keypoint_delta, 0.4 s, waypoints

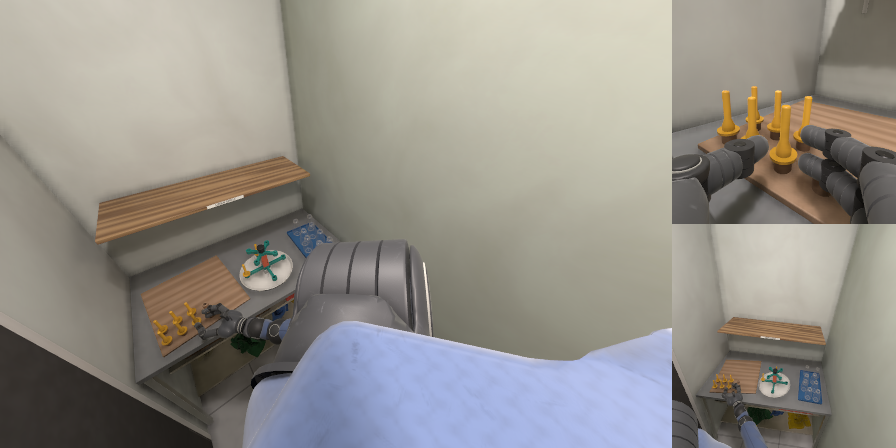R -562 908 497, -97 13 21, 21 1 98, 30, tips 0 -27 177, 15 26 178, -15 26 178. Base. Head -77 38. Camera 1760, 0 62 79, 100 0 0

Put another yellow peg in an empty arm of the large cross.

R459513511498500494499499503i500500499m500500500 B500500500 E500500
